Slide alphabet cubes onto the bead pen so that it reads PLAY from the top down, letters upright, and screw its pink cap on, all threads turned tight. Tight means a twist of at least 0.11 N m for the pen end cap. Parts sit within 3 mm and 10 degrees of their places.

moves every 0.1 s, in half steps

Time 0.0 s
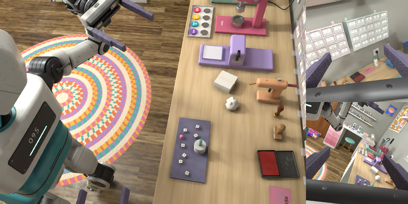C557 R451688303511507599593465492128e385730237 L478646406580507441440508420128e423713467

hold
B502500505
B507500517
B514500534
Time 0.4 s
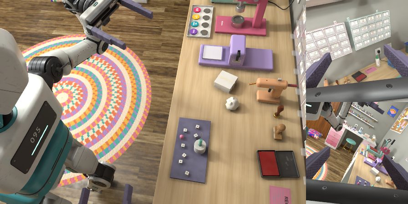C557 R454688306507507599593464496128e389730238 L478646410582507444443508418128e422713468

L501502501 B520501549
R503500503 B525502559
L500500503 B527502565
B527501567
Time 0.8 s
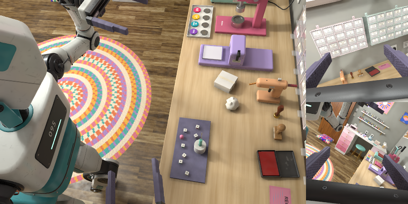C557 R472688321489507599593465513128e418730242 L476646428591507460459508409128e411714474

B525501563
B522501555
B518501542
B511501527
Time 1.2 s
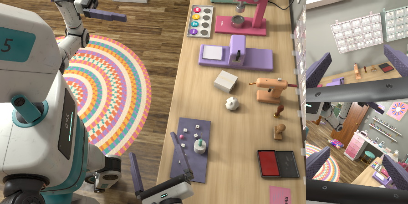C557 R484688337473507596589465527128e445730250 L471646443596508474474508404128e399713479

R500500497 L500500497 B504500511
R497500497 L500500497
hold
hold
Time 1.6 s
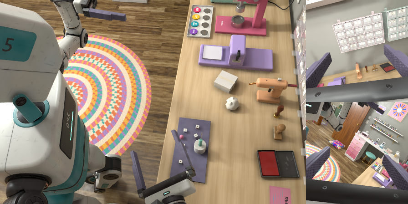C557 R484688337473507596589465528128e448730251 L471646443597507475475508404128e397714479

hold
hold
hold
R506510500497504500500 L509520489500504503500
R511520500494508503500 L519540479500510506500
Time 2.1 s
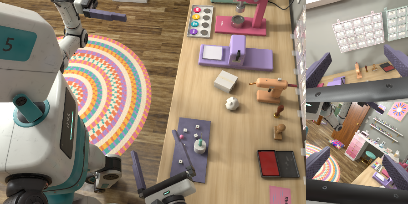C557 R485688337473507596589465528128e448730251 L471647443596508475474508404128e397715478

R520528500491514506500 L527560471501514507500
R523536500490518504500 L533574462503518511500
R525542500489518506500 L537582458503520511500
R528544500487520507500 L536584456503520511500
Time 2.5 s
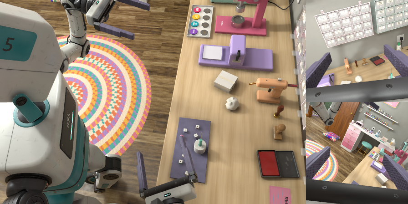C557 R490697337485514598594470519128e444731248 L479663434591515462461507408128e397724472

R531546500487522507500 L536584456504520513500
R530548499486522508500 L536584456504520513500
R528548497487520510500 L537586458503520511500
R530548499487520510500 L536586459504520513500
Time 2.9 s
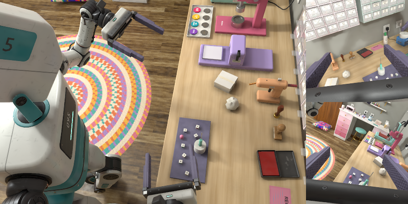C557 R496707337500523597597478506128e439731244 L487682424582524449446505416128e396732467

R530548499487520510500 L536584459506520511500
R528546497487520510500 L534584458506520511500
R528548497487522510500 L534584458506520511500
R528548497489522511500 L536584459507520510500
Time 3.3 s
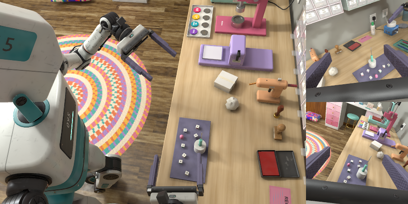C557 R503718337513533594599485492128e436731242 L495701415571534438433503426128e396734464

R528548497489520511500 L536584459507520510500
R528550497489520511500 L534584461507520510500
R530550496489520511500 L534582461508520509500
R528548497490520513500 L534582461508520509500e544508485
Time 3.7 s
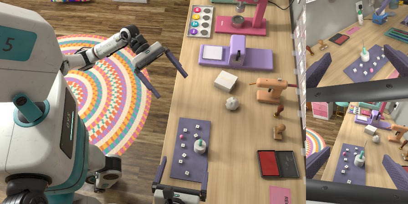C557 R509728336523542588597493478128e435731241 L502720405557542429422502438128e403735463

R525544497491518511500 L534578464508518509500e545508481
R523536497493514510500 L531572466508516509500e543506481
R516528499494510508500 L523556475507514507500
R510520499497508506500 L514538483504510504500
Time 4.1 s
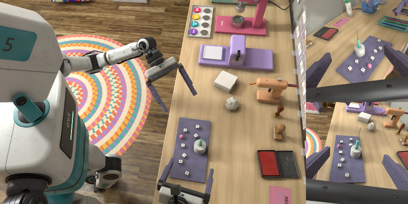C557 R514737335529549582595499467128e436731242 L509736398545549425414500449128e412736459

R504510499497504503500 L506518492
L503506497
hold
hold
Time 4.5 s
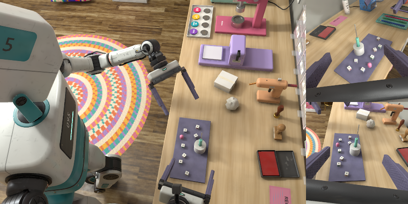C557 R515738335530550581594500466128e436731242 L510738397543550425413500450128e413736458

R497518503497502500481
R493542507496504501460e486516508
R487564510493504504460
R486580511490506504460
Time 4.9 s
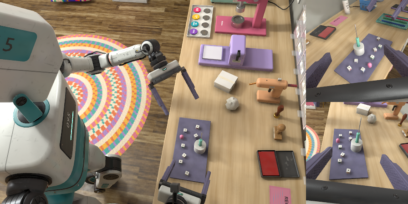C557 R514744336531552580593500464117e434734243 L510738397543550425413500450128e413736458

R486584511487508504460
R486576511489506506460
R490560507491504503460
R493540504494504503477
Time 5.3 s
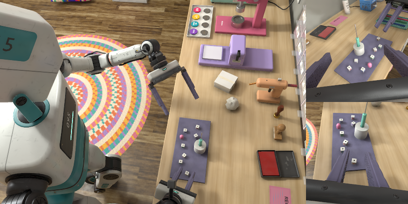C557 R511763339532560573591500460028e430737245 L510738397543550425413500450128e413736458

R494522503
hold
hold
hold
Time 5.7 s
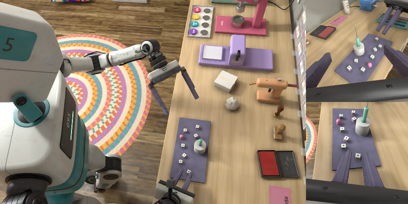C557 R510766339532561572591500459025e429738245 L510738397543550425413500450128e413736458

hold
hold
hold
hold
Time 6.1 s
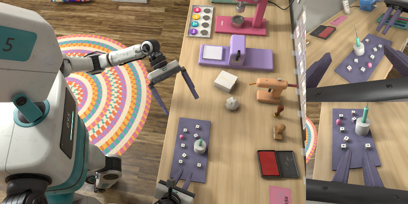C557 R510765339532561572591500459025e429738245 L510738397543550425413500450128e413736458

R513500507501492499500
R528500514501482499500
R539500523501474499500 L500500500
R545500526503470500500
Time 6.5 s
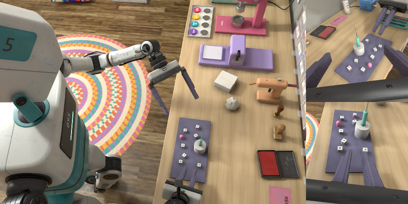C557 R514765341526561575594500467025e437737250 L510738397543550425413500450128e413736458

R537498523503476500500
R525498514501484499500
R511500506501492499500
hold
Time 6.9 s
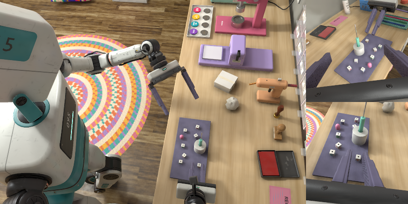C557 R521765346513559580599500484025e447735257 L509738397543550425413500450128e413736458

hold
R501500499
R503500500
R507500504500502500500
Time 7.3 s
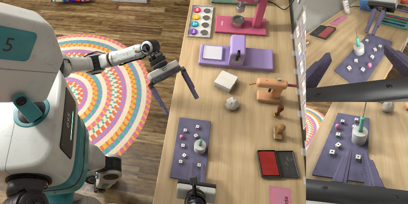C557 R521765346513559580599500483025e447735257 L509738397543550425413500450128e413736458

R511500509500504500500
R510500507500504500500
hold
hold
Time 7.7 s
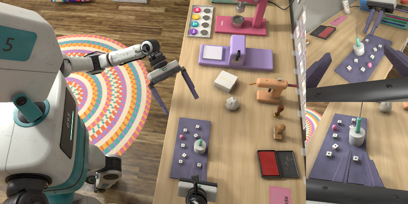C557 R523765347515559580598500481025e447735258 L509738397543550425413500450128e413736458

hold
R501514504
R501526510
R503532514
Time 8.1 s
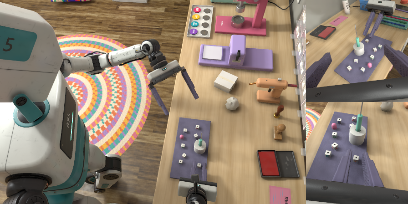C557 R523768348515559580598500481025e447736259 L509738397543550425413500450128e413736458

R504530513
R501524510
R500518508
R500512503
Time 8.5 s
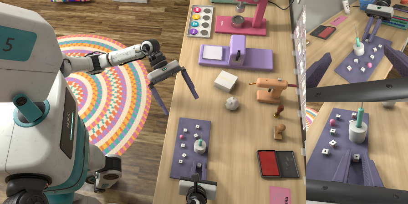C557 R524774350515559580598500481025e447737262 L509738397543550425413500450128e413736458

hold
R500500500
R500500500500500500475
hold
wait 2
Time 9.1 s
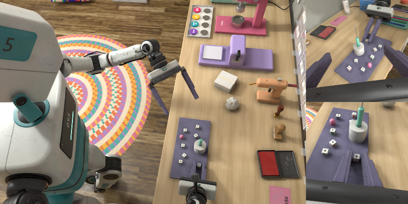C557 R524774350515558580598500481013e447737262 L509738397543550425413500450128e413736458

hold
hold
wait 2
R500480492
R497454483e499494484
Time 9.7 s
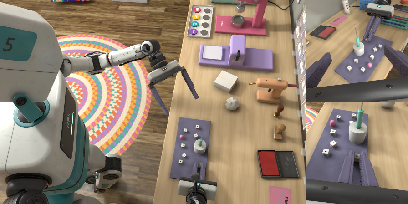C557 R524771349515558580598500481013e447737261 L510738397543550425413500450128e413736458

R496428484
R497412494
R500404506
R500402520
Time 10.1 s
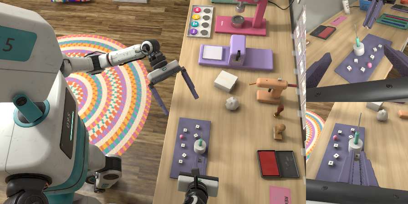C557 R523751349515559580598500481013e450732257 L509738397543550425413500450128e413737458

R503408531
R503418537
R501440535
R503462528501500499500
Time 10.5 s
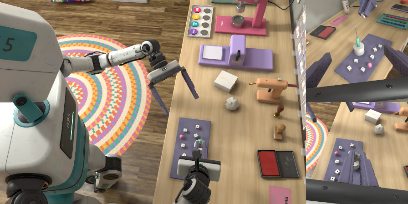C557 R524736356515559580598500481013e458726261 L509738397543550425413500450128e413737458

R501482516
hold
hold
hold
R506498517
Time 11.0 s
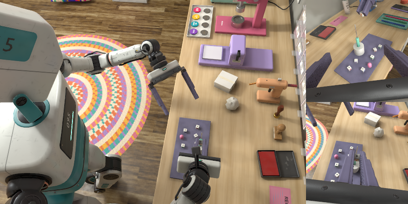C557 R524734357516558580598500481013e459726262 L509738397543550425413500450128e413737458

R508496534
R507498541
R507500538e511500534
R505500531
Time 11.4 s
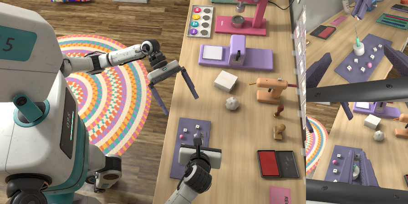C557 R525734365515558580598500481013e462725268 L509738397543550425413500450128e413736458

R505502523
R503504514
R501506510
R501510504
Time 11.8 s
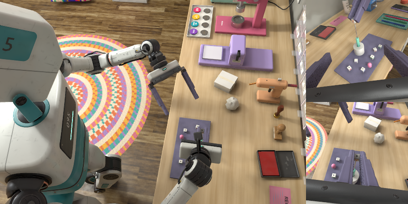C557 R526735369515558580598500481013e463725271 L509738397543550425413500450128e413736458

R500514500
R499520499
R500526500
R501534499
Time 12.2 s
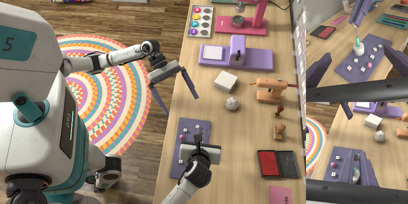C557 R526738369515558580598500481013e462727271 L509738397543550425413500450128e413736458

R500540500
R500548500
R500550500
R500538500
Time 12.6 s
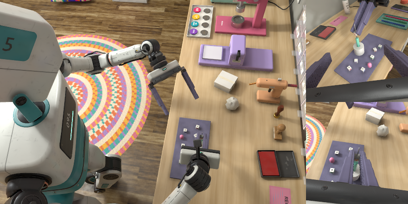C557 R526749369515558580598500481013e459730271 L509738397543550425413500450128e413736458

R500520500
R500508500
hold
R500500500
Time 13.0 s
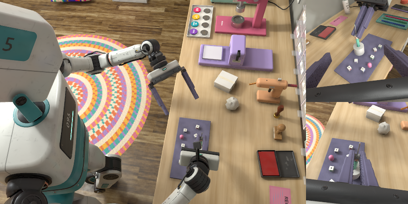C557 R526752369516558580598500481013e458731271 L509738397543550425413500450128e413736458

hold
R500500500500500500512
hold
hold
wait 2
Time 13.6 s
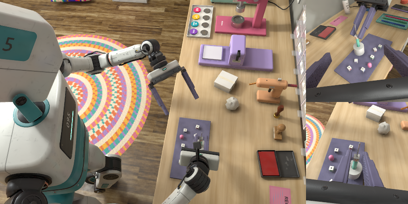C557 R526752369516558580598500481025e458731271 L509738397543550425413500450128e413736458

hold
R499498496 L500502500500498500489
R496494479 L507512499503492500500
R492490460 L514524497504484501468
R485482442501504501500 L520536495503476503500
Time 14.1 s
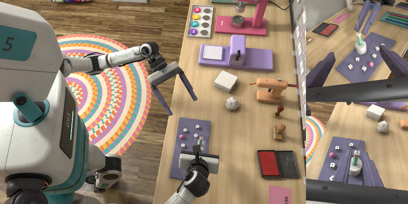C557 R525751365516558580598500481025e457731267 L511741396547551428417500445098e412737457

R479472428503508500500e464508440 L526544495503470503476
R475462423507514499500 L527550493503466503500
R471458425509518497500 L526552495504466504478
R469458429509518497500 L526550495504466504500
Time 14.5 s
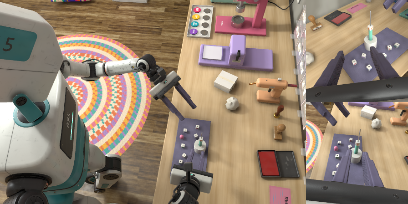C557 R520743348525555580596499471025e446732253 L517752395562554443432500426054e408743452

R474462436509516497500 L526550495504464504480
R481472452507512499500 L524550496504466504500
R485482467506508500500 L523544497503470503491
R493490484503504500500 L517536497501476504500
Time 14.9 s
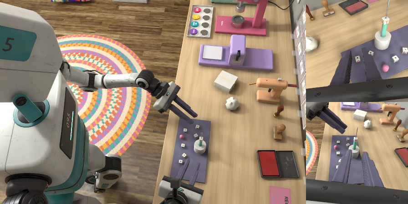C557 R515737338533550580592500462025e436731242 L521761394571557459450500413025e406749441

L510526499503482503500
L506514500
L500504500500498500500
R500500500
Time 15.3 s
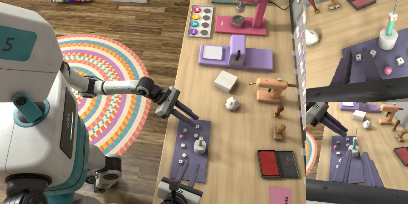C557 R515736337534550580592500461025e436731241 L523765394574559468460500408025e406751436

hold
L503502500
L506512497
L510524496
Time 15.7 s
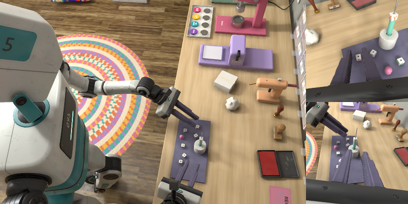C557 R515736337534550580592500461025e436731241 L524766393574559467460500408025e406751436

L511530494
L511530494
L510524496
L506518497
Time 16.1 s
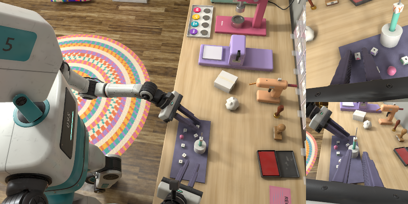C557 R515736337534550580592500461025e436731241 L526773392574559467460500409025e406752434

L503510500
hold
L500500500
L500500500500500500475
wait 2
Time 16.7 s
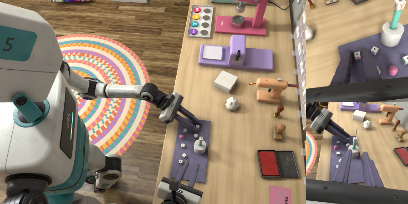C557 R515736337534550580592500461025e436731241 L527774392574559467460500408025e406752434

hold
hold
hold
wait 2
L491478503e497502497
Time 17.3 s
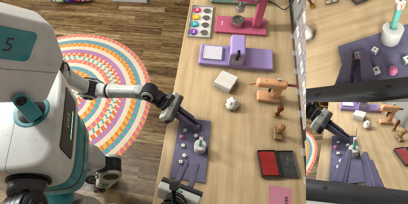C557 R515736337534550580592500461025e436731241 L527774392574558467460500408013e406752434

L483456506500502500500
L483442503500510500500
L489436497500522500500
L496444490500530500500
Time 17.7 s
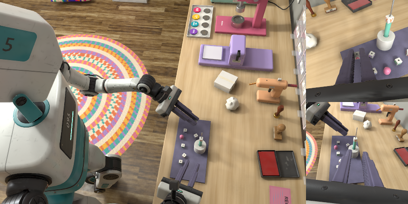C557 R515736337534550580592500461025e436731241 L524762393572558462453500412013e408749439

L500458486500534500500
L504464484500536500500
L504464484500536500500
L504464484499536501500
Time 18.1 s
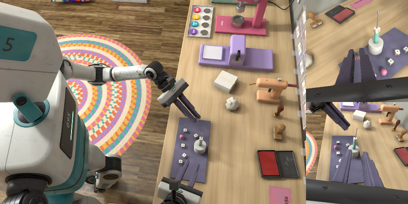C557 R515736337534550580592500461025e436731241 L524754390559559445431501427013e418742447

L503464486499536501500
L503466486500534500500
L503466486501534499500
L503468486500534500500
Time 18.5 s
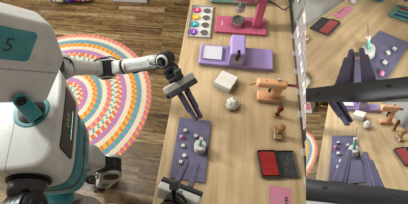C557 R515736337534550580592500461025e436731241 L525746386542559431414500448013e429735449

L504472487500534500500
L506476486500536500500
L504480484500536500500
L506484486500534500500
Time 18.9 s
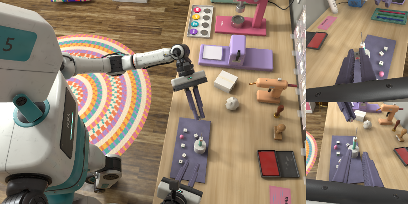C557 R515736337534550580592500461025e436731241 L526740384521558422404500473013e442727446

L507486485501532499500
L507486485501534499500
L506486486503534500500
L506486489501532501500
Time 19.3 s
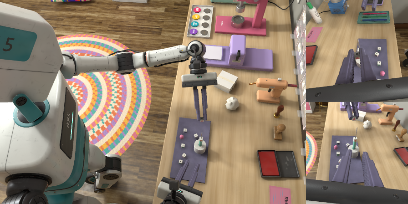C557 R515736337534550580592500461025e436731241 L527737380500559419400500500013e454716439

L507488490500530500500
L506490492501524499500
L503494494503514500500
L501498499503506500500
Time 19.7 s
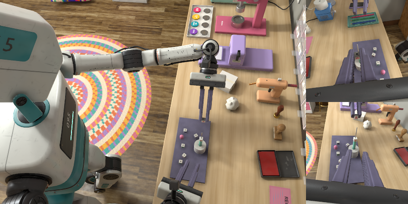C557 R515736337534550580592500461025e436731241 L528735378485559420402500518013e463704431

L500500500500502500500
hold
hold
L496500484
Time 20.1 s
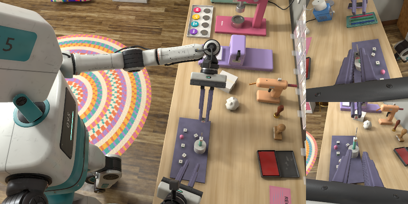C557 R515736337534550580592500461025e436731241 L528734378485559420402500519013e464703431

L493500467
L493498462
L493498465
L493502470
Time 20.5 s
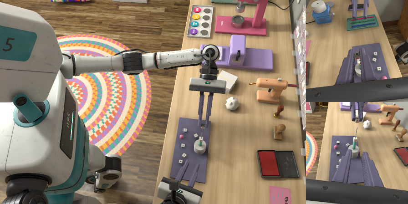C557 R515736337534550580592500461025e436731241 L526734371485559421402500519013e463706429

L495502477
L497504486
L499508493
L500510497
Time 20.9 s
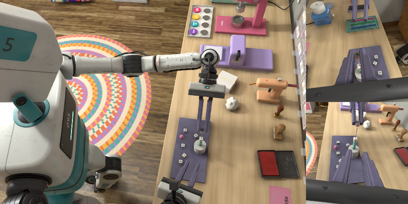C557 R515736337534550580592500461025e436731241 L526735367485559420402500519013e462708428

L501514499
L500520500
L500530500
L500544500e496516490
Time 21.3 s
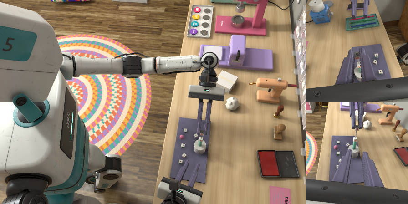C557 R515736337534550580592500461025e436731241 L526739367485559420402500519013e462710428

L500554500e496518487
L499542499
L500522500
hold
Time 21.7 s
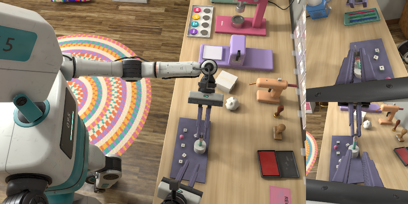C557 R515736337534550580592500461025e436731241 L526749367485559420402500519013e461712426

hold
L500500500
hold
hold
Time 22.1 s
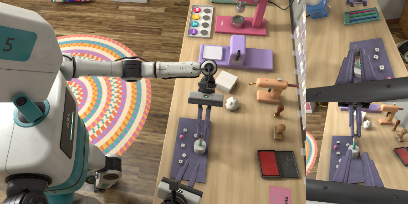C557 R515736337534550580592500461025e436731241 L526749367485559420402500519013e461712426

L500500500500500500512
hold
hold
hold
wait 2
